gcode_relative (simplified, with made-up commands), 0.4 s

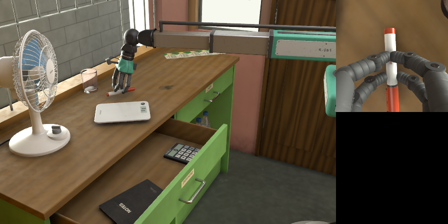R 1014 147 179, 25 19 -95, 70 -72 4, 0, tips 18 -7 143, 18 4 142, -18 13 146, -18 -14 146. Camera 279 1451 805, 32 -83 -45, -94 -35 -2

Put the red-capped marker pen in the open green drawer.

G91 G1 X-0.1 Y-0.1 Z17.9 A0.0 B0.0 C0.0 S5.0
M100 (thumb) 0.0 -11.9 4.8
M100 (index) 0.0 16.2 6.8
M100 (middle) 0.0 17.1 7.9
M100 (ring) 0.0 -16.7 7.8
